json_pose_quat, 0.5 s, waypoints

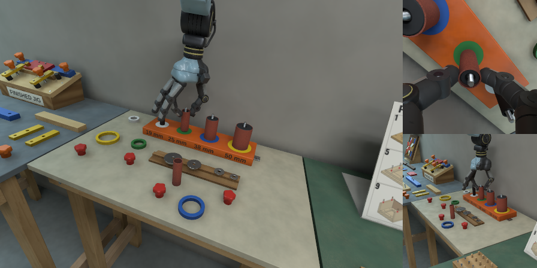R 686 -289 108, -2 4 -100, -52 85 4, 23, tips 0 -25 175, 30 95 176, 0 21 178, -30 99 175. Camera 49 -370 384, 87 2 -49, 9 -99 12
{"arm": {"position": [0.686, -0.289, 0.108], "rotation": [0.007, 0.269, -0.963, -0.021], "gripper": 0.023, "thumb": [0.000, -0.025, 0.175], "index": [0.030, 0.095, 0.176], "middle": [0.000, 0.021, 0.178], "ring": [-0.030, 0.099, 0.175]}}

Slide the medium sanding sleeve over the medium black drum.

{"arm": {"position": [0.687, -0.290, 0.104], "rotation": [0.006, 0.269, -0.963, -0.020], "gripper": 0.034, "thumb": [0.000, -0.032, 0.176], "middle": [0.000, 0.028, 0.178]}}
